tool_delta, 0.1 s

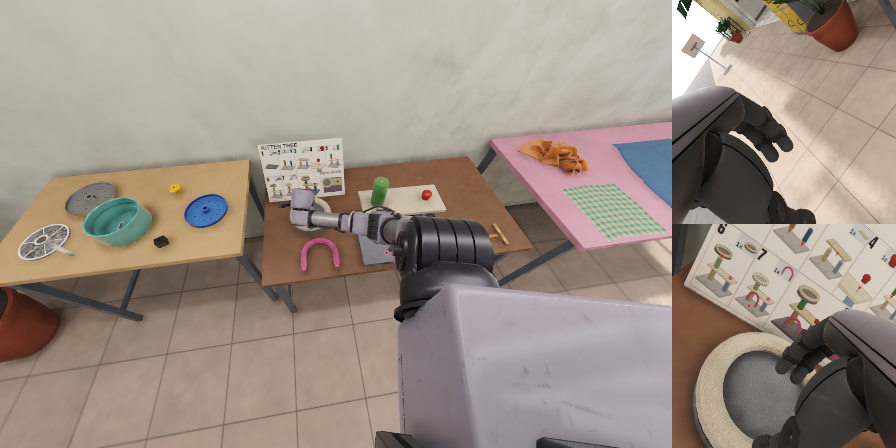R -150 811 620, -4 100 -3, -4 3 100, 58, tips 15 11 124, 24 83 125, 5 84 125, -11 40 66, -27 38 59. L -348 723 -426, -17 97 -18, 98 15 -14, 54, tips 16 -12 124, 24 -81 126, 5 -81 125, -11 -40 66, -27 -37 59. Base. Head -84 56. Camera 1642, 0 83 56, 100 0 0

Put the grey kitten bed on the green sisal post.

R480493536498497493500t500500500i500500500m500500500r500500500l500500500 L500500500t500500500i500500500m500500500r500500500l500500500 E501500
